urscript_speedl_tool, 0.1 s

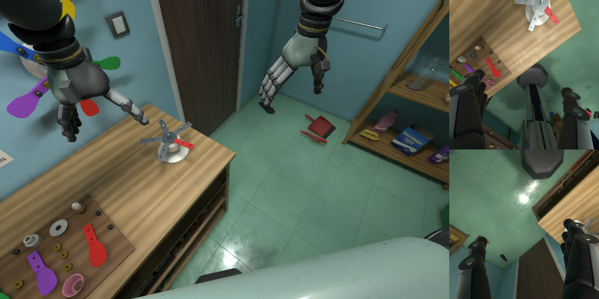R 177 320 435, 0 100 0, -98 0 -19, 126, tips 0 -75 145, 23 74 147, 0 74 147, -23 74 147. L -260 315 313, 0 100 0, 98 0 19, 126, tips 0 76 145, 23 -74 147, 0 -74 147, -23 -74 147. Base. Head -11 52. Camera 773, 0 80 61, 100 0 0

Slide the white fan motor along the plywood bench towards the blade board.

speedl(in_tool([0.000, 0.000, 0.000, 0.00, 0.00, 0.00]), a=5) # right
rq_move(0) # right
set_thumb([0.000, 0.000, 0.000]) # right
set_index([0.000, 0.000, 0.000]) # right
set_middle([0.000, 0.000, 0.000]) # right
set_ring([0.000, 0.000, 0.000]) # right
speedl(in_tool([0.000, 0.000, 0.000, 0.00, 0.00, 0.00]), a=5) # left
rq_move(0) # left
set_thumb([0.000, 0.000, 0.000]) # left
set_index([0.000, 0.000, 0.000]) # left
set_middle([0.000, 0.000, 0.000]) # left
set_ring([0.000, 0.000, 0.000]) # left
set_base([0.036, 0.019, -0.50])
set_head([0.00, 0.00])
